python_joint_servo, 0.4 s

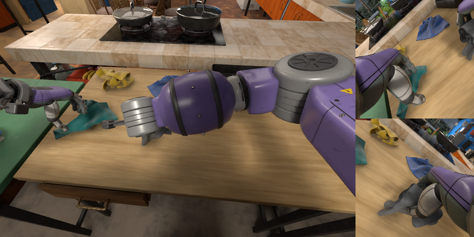R joints 110 8 -104 102 -143 86 -74, 500 82 891, 11 -1 -99, 99 -5 11, 24, tips 15 28 124, 21 67 125, 4 67 125, -13 63 121. L joints 130 83 -112 118 72 -47 26, 476 313 952, 0 0 -100, -96 29 0, 56, tips 15 -11 124, 21 -82 125, 3 -83 125, -12 -83 121. Torso joints 426. Base. Head 0 49. Camera 167 0 1305, 66 0 -75, 0 -100 0
right.servo_j([1.914, 0.138, -1.819, 1.782, -2.490, 1.509, -1.299])
right.gripper.move(0.024)
right.move_thumb(0.015, 0.028, 0.124)
right.move_index(0.021, 0.067, 0.125)
right.move_middle(0.004, 0.067, 0.125)
right.move_ring(-0.013, 0.063, 0.121)
left.servo_j([2.265, 1.449, -1.962, 2.067, 1.254, -0.813, 0.446])
left.gripper.move(0.056)
left.move_thumb(0.015, -0.011, 0.124)
left.move_index(0.021, -0.082, 0.125)
left.move_middle(0.003, -0.083, 0.125)
left.move_ring(-0.012, -0.083, 0.121)
torso.move(0.426)
base.move(0.000, 0.000, 0.000)
head.move(0.001, 0.850)

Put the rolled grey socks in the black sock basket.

right.servo_j([1.974, 0.273, -1.753, 1.819, -2.337, 1.453, -1.430])
right.gripper.move(0.023)
right.move_thumb(0.015, 0.029, 0.124)
right.move_middle(0.004, 0.068, 0.125)
right.move_ring(-0.013, 0.063, 0.122)
left.move_middle(0.004, -0.082, 0.125)
left.move_ring(-0.013, -0.083, 0.122)
